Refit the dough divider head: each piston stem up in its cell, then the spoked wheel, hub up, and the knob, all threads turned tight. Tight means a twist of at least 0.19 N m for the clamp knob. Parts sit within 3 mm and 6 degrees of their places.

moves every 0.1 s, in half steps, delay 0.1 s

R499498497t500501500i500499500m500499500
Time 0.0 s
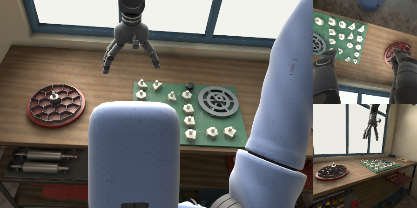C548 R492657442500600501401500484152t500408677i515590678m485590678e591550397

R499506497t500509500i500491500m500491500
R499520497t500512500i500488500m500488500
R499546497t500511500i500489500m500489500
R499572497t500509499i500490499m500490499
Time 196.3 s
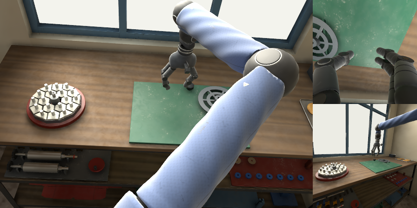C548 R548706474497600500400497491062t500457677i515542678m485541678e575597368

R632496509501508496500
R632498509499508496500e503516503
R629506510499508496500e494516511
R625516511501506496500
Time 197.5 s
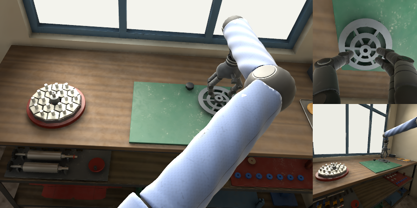C548 R596720477500600500400500502062t500457677i515542678m485541678e578609370

hold
hold
R495496496
hold
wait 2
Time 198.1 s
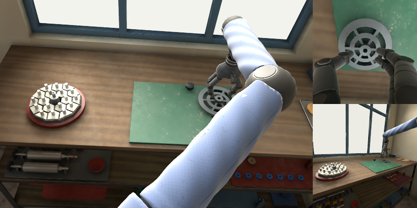C548 R596720477500600500400500502062t500457677i515542678m485541678e578609369

R497512497500498500500t500504500i500495500m500495500
R497526495t500505500
R500534494t500505500i500495500m500494500
R499528496t500506500i500494500m500494500
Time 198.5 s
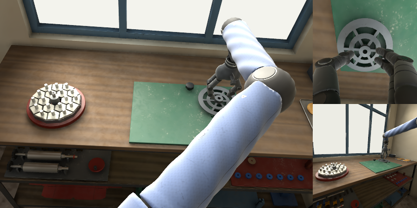C548 R596724477500600500400500501055t500460677i515538678m485538678e579612370

R497520497t500506500i500494500m500494500
R497510497t500506500i500494500m500494500
Rt500506500i500494500m500494500
Rt500506500i500494500m500494500
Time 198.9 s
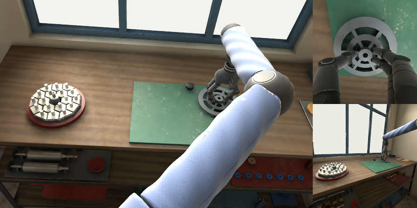C548 R596729476500600500400500501042t500467677i515532678m485531678e579614370

Rt500506500i500494500m500494500
Rt500506500i500494500m500494500
Rt500501500i500494500m500494500
Rt500502499i500499499m500498499
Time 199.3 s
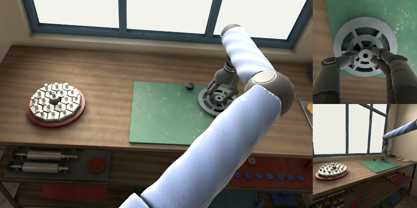C548 R596728476500600500400500501031t500472677i515525679m485526679e579614370

Rt500509497i500494498m500493498
Rt500517494i500490496m500488496
Rt500522492i500485495m500484494
R496492499e488502513
R496474499m500484494
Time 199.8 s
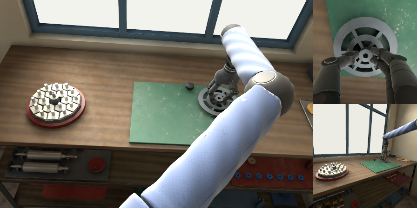C548 R596729476500600500400500501029t500473676i515524678m485525678e579613370

R494448498
R485416495
R468394494500498500500
R439394493
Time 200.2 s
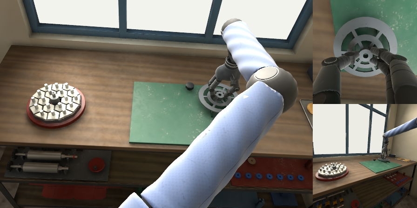C548 R594717476500600501400500501029t500474676i515524678m485525678e579605367

R408412492499498502500e484454499
R385440491497496501500e480462502
R373464489e480478510
R368484487498498499500e483492513
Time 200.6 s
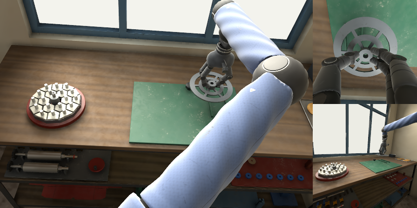C548 R575702475500600501400500498029t500474676i515524678m485525678e577596366

R368492487500498500500e482496515
R368494487499498502500e479498520
R368494487499496502500e473498525
R366494486e467496529
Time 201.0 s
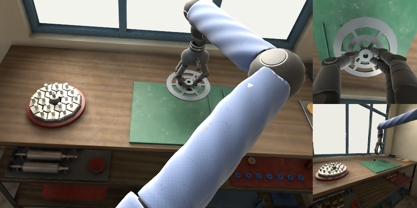C548 R548701473501600500400501497029t500474676i515524678m485525678e573594368

R366496486499496502500e462494532
R368494487e450476532
R368494487499498502500e445474533
R368494487499498502500e446488537
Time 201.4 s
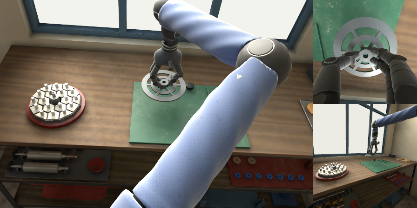C548 R521701471501600500400501495029t500474676i515524678m485525678e564589374

R368494487499496502500e447500540
R370494488499496502500e445502539
R368496487e440502542
R368494487499498502500e436504543
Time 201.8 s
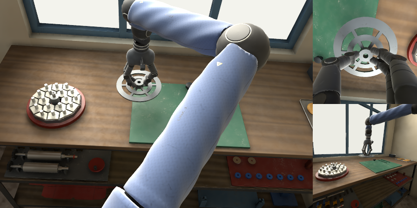C548 R493701468501600500400501492029t500474676i515524678m485525678e552587382

R368494487500496500500e432504541
R370494488e428504540
R370494488499496502500e424504541
R370496488e418502539
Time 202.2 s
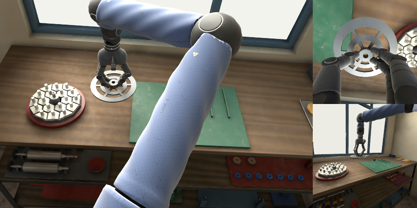C548 R466701466501600500400501491029t500474676i515524678m485525678e537587390

R368496487e404480530
R368494487502498501500e399478526
R368492487502496501500e401490527
R370496488e407508529
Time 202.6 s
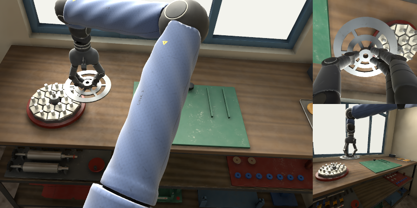C548 R438701464501600500401501489029t500474676i515524678m485525678e516583396

R374500487499498502500e405514528
R384506488500498500500e410518524
R401512489e422522521
R435522494502498501500e450526518
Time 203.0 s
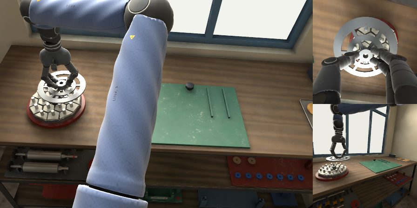C548 R413703462501600500401501487029t500474676i515524678m485525678e497586401

R470528497e479526514
R494520498e495520509
R499506497e501512504
Re499504502
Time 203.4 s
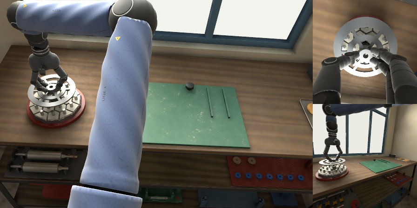C548 R407708462501600500401501487028t500474676i515524678m485525678e494589403

R497494497
hold
R498498499499500502500
R499502502499502502500
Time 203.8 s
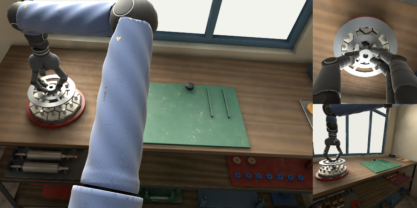C548 R407708461500600500401500486028t500474676i515524678m485525678e495589403

R499504502
R498506499
R496506499
R497508497
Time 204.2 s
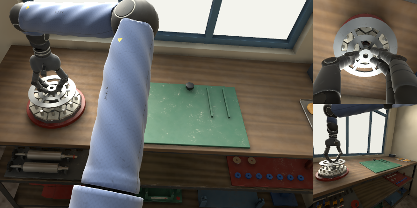C548 R407710462499600500401499487028t500474676i515524678m485525678e495590403

R499508497
R499508497
R498506499
R497508497
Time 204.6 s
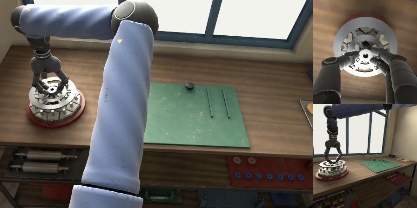C548 R407713462499600500401499487028t500474676i515524678m485525678e495592404

R499508497
R499508497
R498506499
R499506497
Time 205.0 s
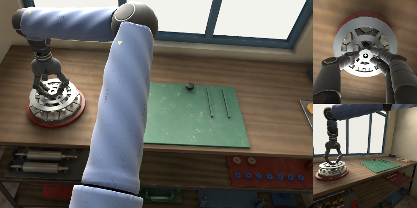C548 R407715462499600500401499487028t500474676i515524678m485525678e495594405

R499506497
R499506497
R498506499
hold
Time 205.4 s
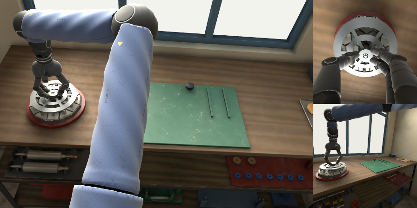C548 R407717462499600500401499487028t500474676i515524678m485525678e495595405

hold
R499496497
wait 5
Rt500510497i500493498m500491498
Rt500499500i500499500m500499500
R499494497t500498500i500501500m500501500
R499488497t500497500i500503500m500503500
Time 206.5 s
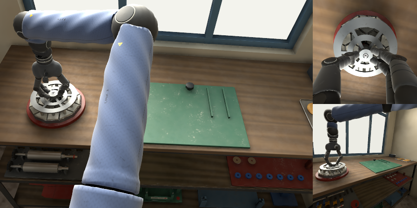C548 R407718462499600500401499487031t500472677i515525678m485526679e495595405

R501470498t500497500i500504500m500504500
R510452501500496500500t500493500i500509500m500508500
R549456511500484500500t500487500i500515500m500514499
R592474521500472500500i500512500e562476482
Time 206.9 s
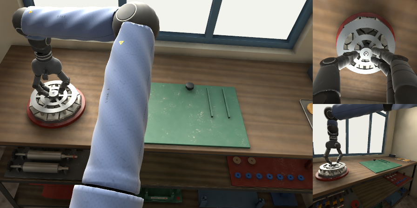C548 R409711462499600500401499485042t500467677i515531678m485532679e499591403

R621490528500464500500e574480480
R627494530500460500500i500503500m500503500e574482478
R627496530500458500500e571484476
R625496530500456500500e564486476
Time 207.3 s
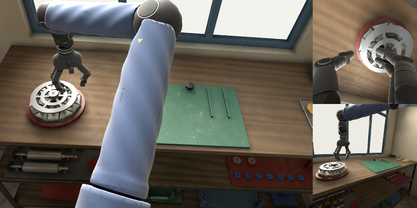C548 R434709468499600500409499459061t500458677i515541678m485542678e515586398

R625496530501454498500e558486477
R624498527501454498500e553488477
R625498530503452499500e562510482
R625498530502450501500e566522483
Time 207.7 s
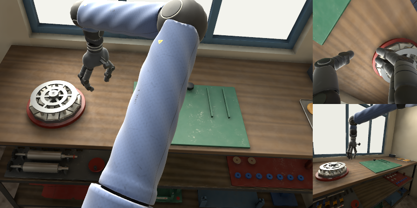C548 R461709475499600500427499432062t500457677i515541678m485542678e528584392

R627500530500450500500e568534486
R625496530501450498500e555526486
R623496529503450499500e552530487
R623496529503450499500e542522488
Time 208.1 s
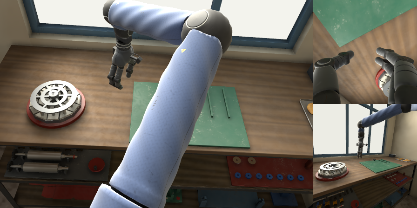C548 R488709481499600499457499410062t500457677i515541678m485542678e542588389

R627498530503450499500e540530492
R625498530503450499500e531526495
R626500528501452498500e523520495
R625496530503452499500e519526500
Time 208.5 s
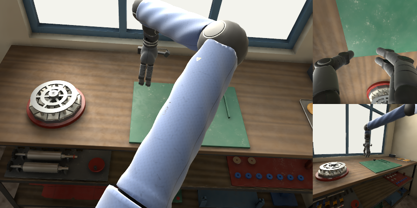C548 R515710488498600500492499400062t500457677i515541678m485542678e549592386

R625496530503454497500e513530504
R625500530503454497500e507536511
R623508529501456498500e500544515
R619520528501460498500e493552521
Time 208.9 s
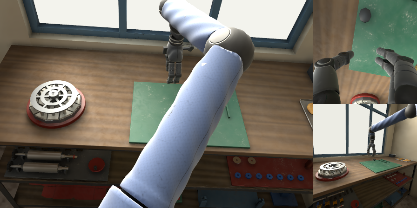C548 R542710494499600500525500403062t500457677i515541678m485542678e552598386

R601538524503464499500e494566525
R574552517503470499500e492568525
R542556507501478496500e491558520
R514544502501486496500e493548517
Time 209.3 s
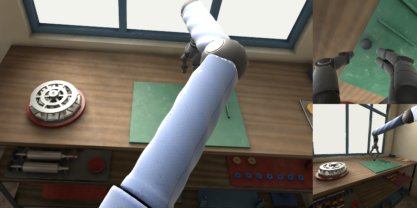C548 R561719499498600500548500412062t500457677i515541678m485542678e552609390

R500524500
hold
hold
R497496497502500501500
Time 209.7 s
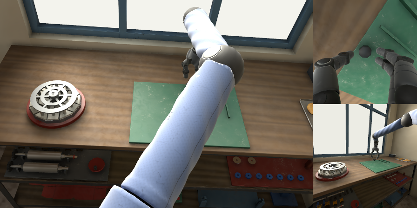C548 R563724499500600500551500414062t500457677i515541678m485542678e552611390

hold
hold
R497508497t500504500i500496500m500496500
R497520497499500497500t500505500i500495500m500495500
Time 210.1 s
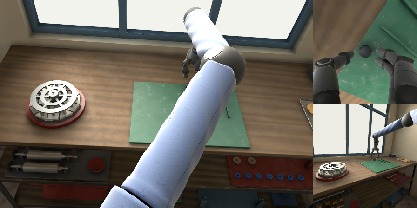C548 R563724499499600500552501414062t500457677i515541678m485542678e553612390

R497528497t500505500i500495500m500495500
R496524499t500505500i500494500m500495500
R497516497t500505500i500494500m500495500
R499508497t500505500i500494500m500495500e493528510
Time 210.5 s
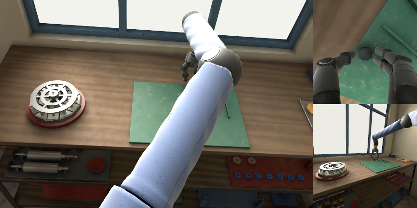C548 R562730499500600500552499414050t500463677i515535678m485536678e552615391

R499502497t500505500i500494500m500495500e493524508
Rt500505500i500494500m500495500e491520510
Rt500505500i500494500m500495500
Rt500505500i500499500m500495500
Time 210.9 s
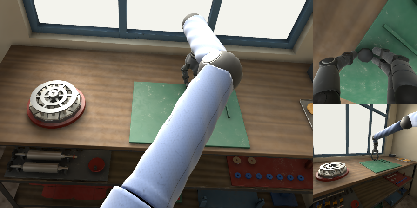C548 R562731499500600500552500414038t500469677i515529679m485530678e553616391

Rt500500499m500495500
Rt500508498i500493498m500495499
Rt500514495i500487496m500490497
Rt500516495
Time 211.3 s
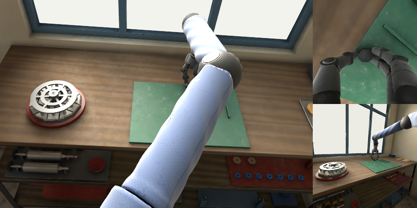C548 R562731499500600500552500414036t500470677i515528678m485528678e553616391

Ri500488497m500490497
R497492497
R497474497500498500500e492510506
R497450497500494500500
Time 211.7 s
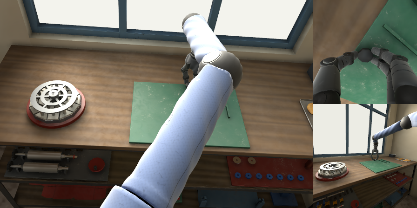C548 R562731499500600500552500414034t500471676i515527678m485528678e553616391

R489420494500486500500
R473396491500476500500
R446390485500468500500t500515495i500487496m500489496
R421402479498464499500t500517495i500486496m500487496
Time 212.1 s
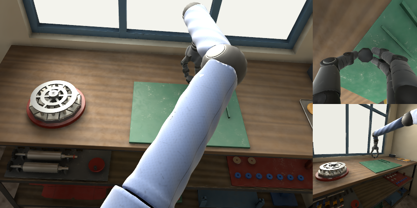C548 R559714499500600500562500422034t500471676i515527678m485528678e553604388

R397430473498462499500t500519494i500484495m500486496
R381458470498460499500t500520494i500483495m500486496
R372482465497460501500
R370492467499458502500
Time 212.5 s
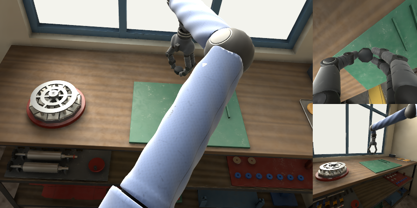C548 R537701493501600500581499442034t500471676i515527678m485528678e551593385

R370498467499456502500
R370496467499456502500e465478512
R369498464497456501500e460480514
R368496466499454502500e457486518
